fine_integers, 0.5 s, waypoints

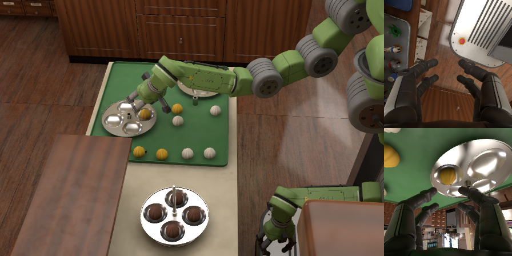R 690 -105 891, 43 -38 -82, 67 74 0, 41, tips 19 -28 147, 18 28 147, -18 28 147, -18 -28 147. L 213 188 560, 0 0 -100, -94 -34 0, 39, tips 18 27 147, 18 -27 147, -18 -27 147, -18 27 147. Base. Camera 397 997 1889, 8 -70 -71, -99 -12 1
68977,-10464,89090,9118,23839,-2891,4052,1853,-2834,14662,1842,2818,14655,-1842,2805,14654,-1842,-2803,14662,21290,18761,55984,25683,-18068,-4,3881,1842,2747,14680,1842,-2734,14660,-1842,-2735,14660,-1842,2737,14661,0,0,0

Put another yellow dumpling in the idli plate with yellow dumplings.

62761,-13223,90590,9136,23845,-2911,4110,1853,-2862,14667,1842,2854,14657,-1842,2843,14667,-1842,-2860,14670,21298,18744,55990,25685,-18070,2,3925,1842,2766,14684,1842,-2790,14678,-1842,-2790,14678,-1842,2770,14681,53,62,2
